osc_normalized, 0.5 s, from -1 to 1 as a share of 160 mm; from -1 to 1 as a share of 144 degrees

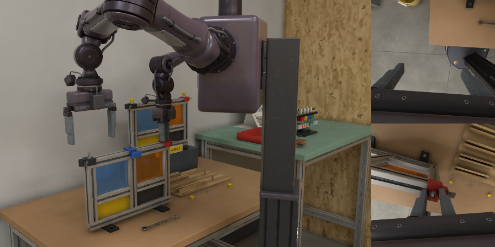R 349 -226 996, -1 0 -100, -14 -99 0, 23. L 363 305 1115, 0 0 -100, -50 -87 0, 110. Base. Camera -164 1223 1344, 28 -94 -19, -96 -28 -1

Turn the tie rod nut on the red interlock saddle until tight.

[0.000, 0.007, 0.001, 0.002, 0.000, 0.434, 0.58, 0.000, 0.000, 0.000, 0.000, 0.000, 0.000, -1.00, 0.000, 0.000, 0.000]
